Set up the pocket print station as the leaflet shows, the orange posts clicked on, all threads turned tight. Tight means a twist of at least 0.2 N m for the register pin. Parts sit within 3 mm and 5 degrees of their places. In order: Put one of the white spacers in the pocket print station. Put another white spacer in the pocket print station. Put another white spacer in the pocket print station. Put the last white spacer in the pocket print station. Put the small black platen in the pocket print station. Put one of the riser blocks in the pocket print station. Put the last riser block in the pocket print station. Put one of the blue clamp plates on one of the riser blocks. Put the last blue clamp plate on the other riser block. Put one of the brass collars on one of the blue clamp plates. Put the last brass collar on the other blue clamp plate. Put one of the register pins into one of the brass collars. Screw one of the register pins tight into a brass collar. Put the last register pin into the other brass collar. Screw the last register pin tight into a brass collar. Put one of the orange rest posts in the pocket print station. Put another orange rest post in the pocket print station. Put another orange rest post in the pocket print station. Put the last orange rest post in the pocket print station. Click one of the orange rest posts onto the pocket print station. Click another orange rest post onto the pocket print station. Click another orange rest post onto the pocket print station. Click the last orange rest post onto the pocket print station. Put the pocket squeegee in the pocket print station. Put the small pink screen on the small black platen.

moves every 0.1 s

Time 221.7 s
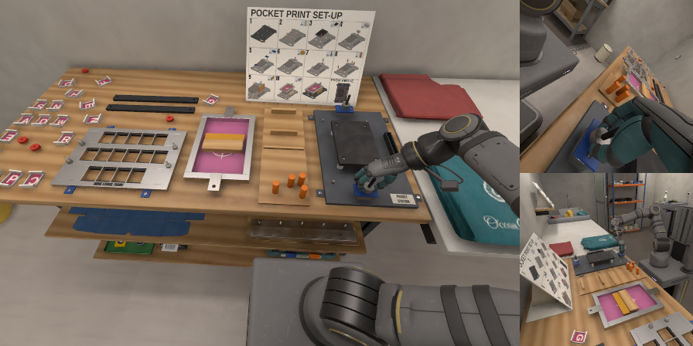C554 R571622328500600500401500513019t513523604i517555605m503553605e585562252 E503554

Ri500485495e490492504
Rt502523492e485488505
R500501501500506500500i499484494
R500501500500512500500t502524491m501491496
R500501500500518500500
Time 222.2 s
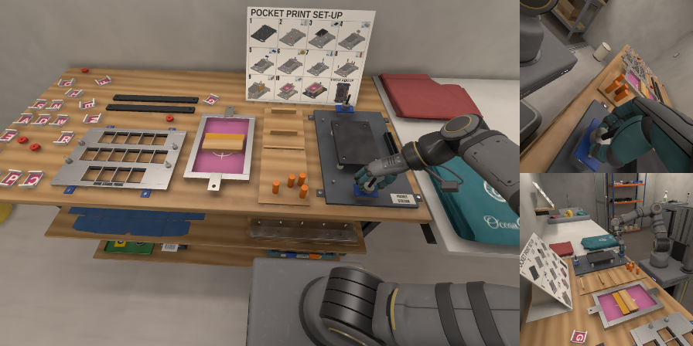C554 R572622328500600500401500516018t513523604i518554605m503553605e580558252 E503554

R500501500500520500500t503525490i499483494
R500501501500521500500
R500501501500522500500
R500501500500522500500t505523492i500484495m500492497
R500501500500522500500
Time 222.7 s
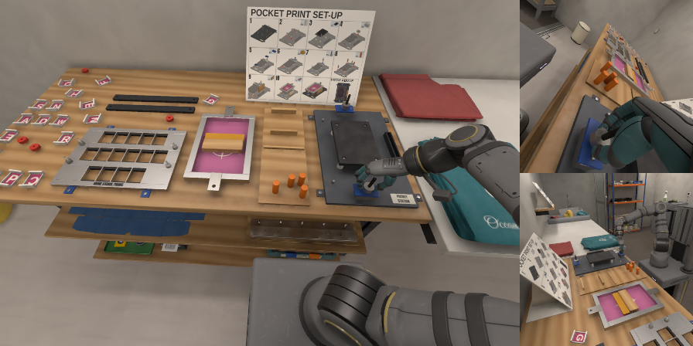C554 R571622328500600500410500543018t510523604i517554605m503553605e574556247 E503554

R500501500500522500500t507525491i500483494
R500501500500522500500
R500501500500522500500
R500501500500522500500t510525491m501492497
R500501500500522500500
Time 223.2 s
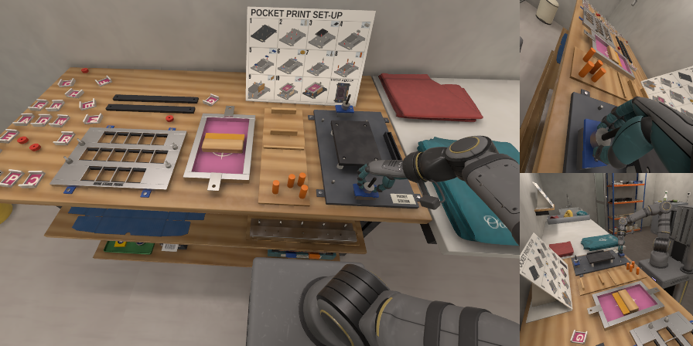C554 R571622328500600500426500567016t508524604i519553605m503553605e568554241 E503554

R500501500500522500500t512525491
R500501500500522500500
R500501500500522500500
R500501500500522500500
R500501500500521500500t513525490i498483493
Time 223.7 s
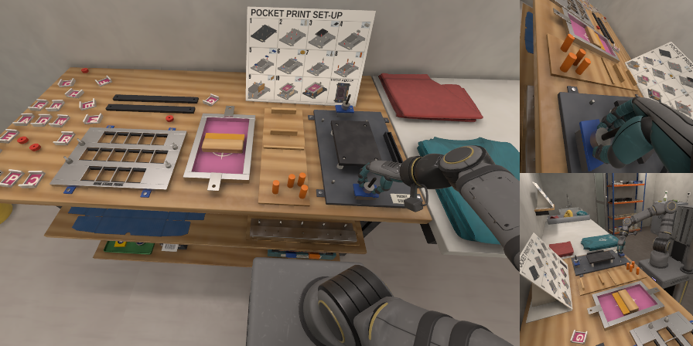C554 R571622328500600501448499585016t508524604i519553605m503553605e562554236 E503554

R500501500500518500500
R500501500500514500500
R499501500500511500500t515525490
R499501500500509500500
R499501499500508500500
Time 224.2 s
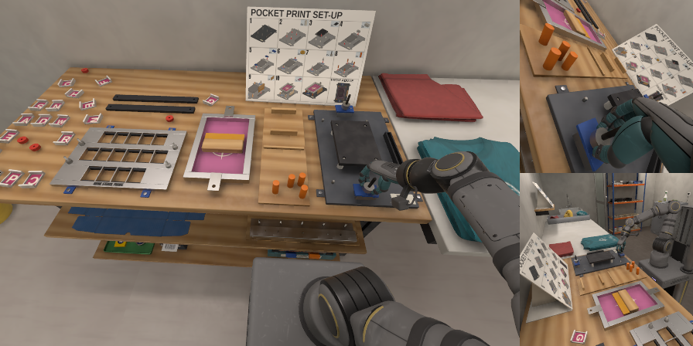C554 R572622328500600501465499594016t508524604i520553605m503553605e557553234 E503554

R499501499500508500500
R499501500499508500500t516526489i497483493
R500501500499507500500e489497500
R500501500499507500500
R500501500500508500500
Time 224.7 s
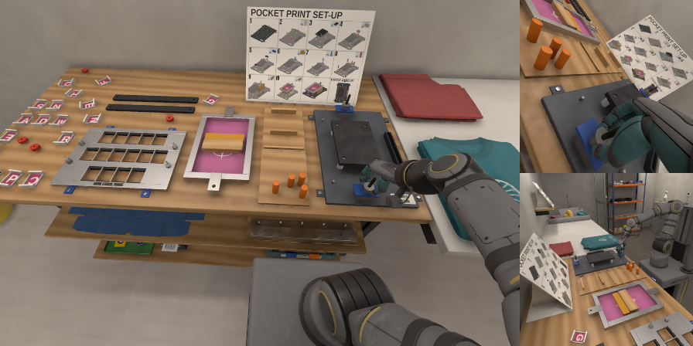C554 R572622328500600500474500597017t510524604i518554605m503553605e554553234 E503554

R499501500500508500500e487498499
R500501500500499500500e501500500
hold
hold
hold
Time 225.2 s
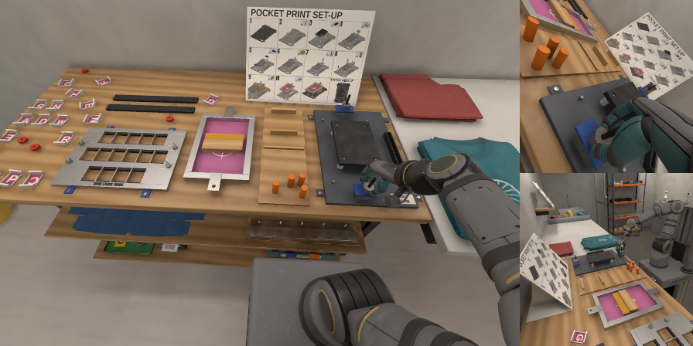C554 R572622328500600500475499597017t512523604i518554605m503553605e553553234 E503554

hold
R500501500500504500500
R500501500500507500500
R500501500500510500500
R499501500500511500500
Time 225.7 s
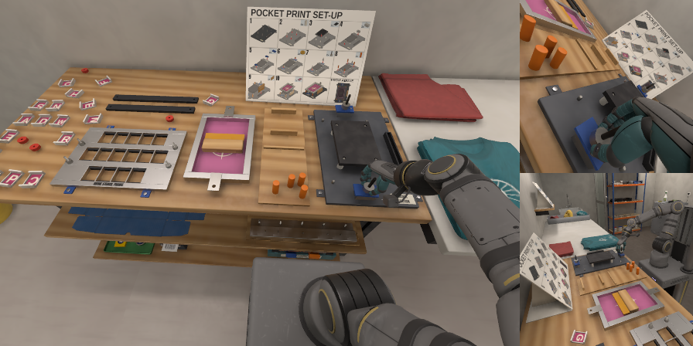C554 R572622328500600501478499598017t512523604i518554605m503553605e552553233 E503554

R500501500500511500500e484498500
R499501500500510500500
R499501500500508500500
hold
hold
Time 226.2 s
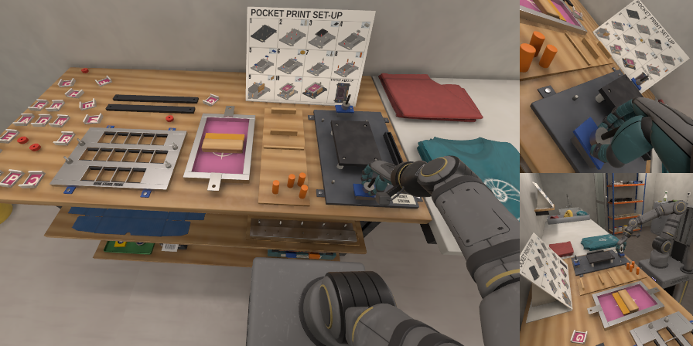C554 R572622328500600501490499599017t511523604i518554605m503553605e548552233 E503554

hold
R500501500500500500500
hold
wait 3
Rt511519494i499487496m500494498
Rt503506499i499496499m500498499
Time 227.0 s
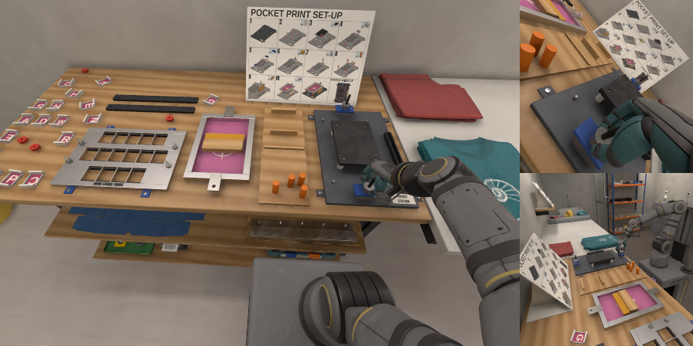C554 R572622328500600501490499599018t512523604i518554605m503553605e548552233 E503554

Rt500499500i500501500m500501500
Rt500499500i500501500m500501500
Rt501498500i500502500m500502500
Rt501498500i500502500m500502500
Rt502494500i500506500m500507500
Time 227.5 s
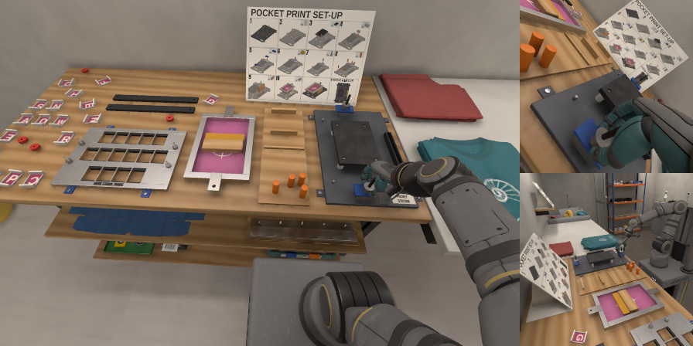C554 R572622328500600501490499600024t511520604i518557606m503556605e548552233 E503554

Ri500506500
Rt501497500i500504500
hold
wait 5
Rt501500500e496498503
Re492497505
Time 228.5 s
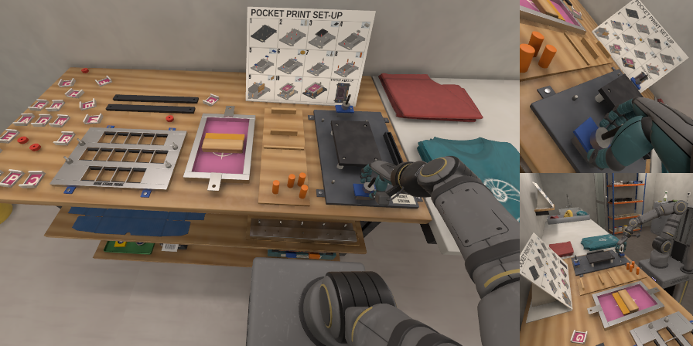C554 R572622328500600501491499600033t512516604i518562606m503562606e548552233 E503554

R500497501e487496506
R500484500e484499503
R500469500e483501499
R501456500e481501498
R500454500e484501498
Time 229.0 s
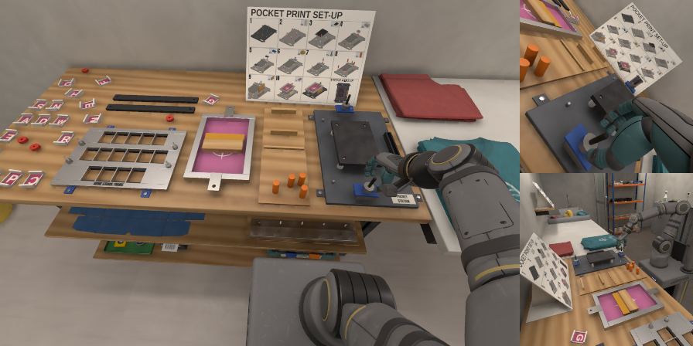C554 R572613328500600501491499600033t513516604i518562606m503562606e542552234 E503554

R500466500
hold
hold
hold
hold
hold
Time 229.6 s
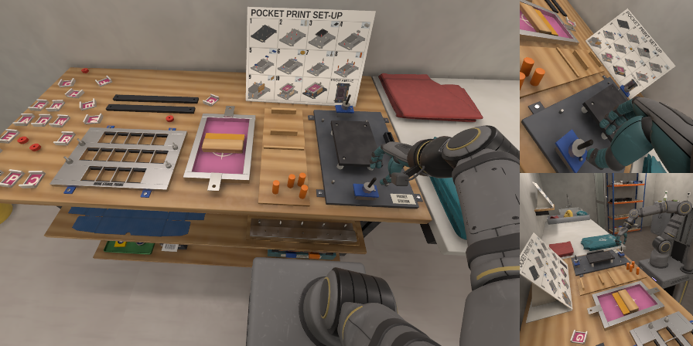C554 R572606328500600501490499600033t513516604i518562606m503562606e539552233 E503554

R500501501
R497502502499500500500
R491503503497501501500e503500501
R482506505494502502500e506499502
R472508507491503502500e510499503
R462511509489505502500e512498504
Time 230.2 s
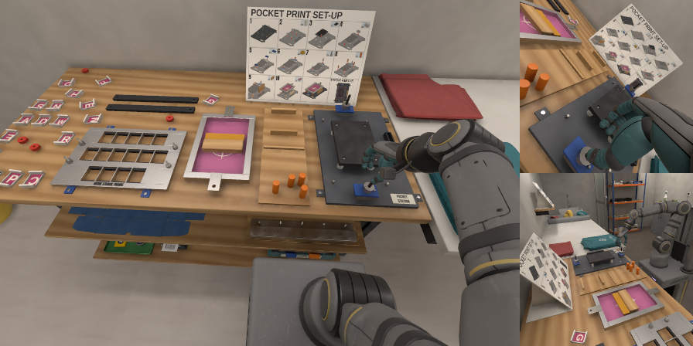C554 R566607329498600494492505600033t513516604i518562606m503562606e541552234 E503554

R454512510488506501500e515498506
R448512510489508500500e516497507
R443511509490510498500e517497508
R439510508493512496500e517497509
R437508506497513495500e517497511
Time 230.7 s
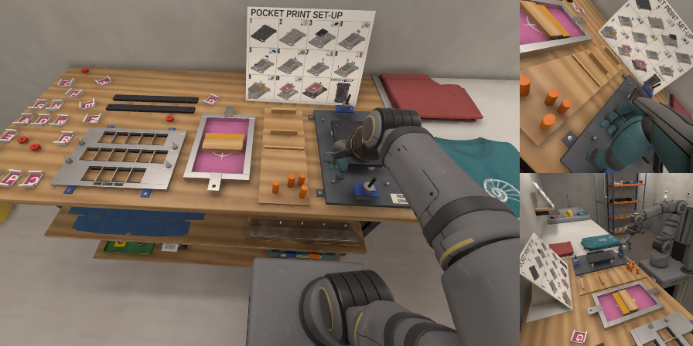C554 R546611332499598481504519598033t513516604i518562606m503562606e546550237 E503554

R436506505502513495500e516497511
R437503503506512496500e514497511
R439501501510510497500e512498511
R443499500512508499500e510498510
R449497498513507500500e509498509
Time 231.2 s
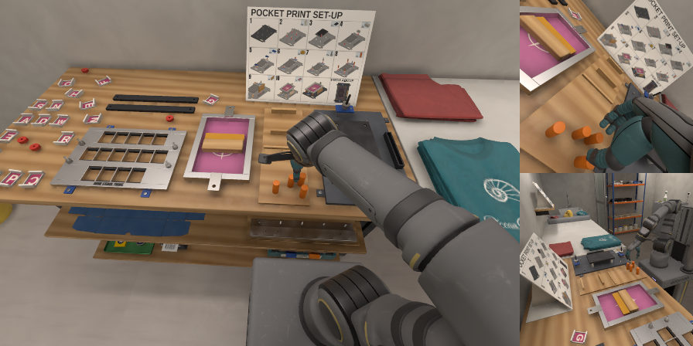C554 R522612333503599490519510598033t513516604i518562606m503562606e552549241 E503554

R458496497512505502500e507499508
R468497497509503503500e505499506
R479498498506502502500e503500504
hold
hold
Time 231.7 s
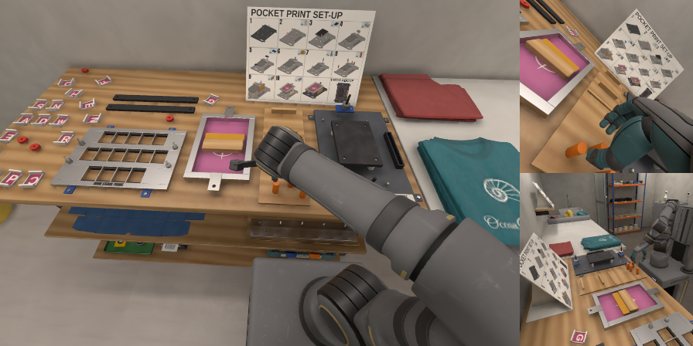C554 R512611332501600500523500597033t513516604i518562606m503562606e553549243 E503554

hold
hold
R500503500
R500512500500500501500
R500523500
R500530500
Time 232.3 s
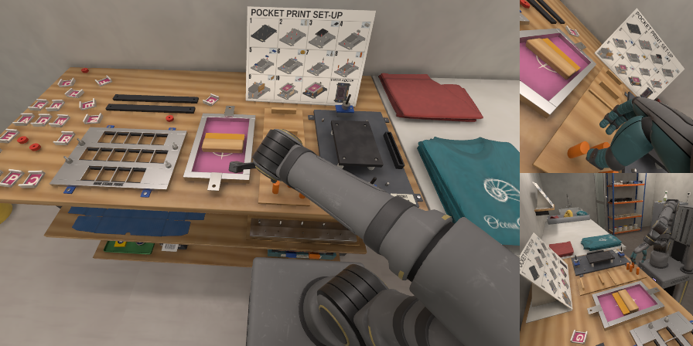C554 R512613332500600500523500597033t513516604i518562606m503562606e553549244 E503554

R500530500
R500522500
hold
R500506500
hold
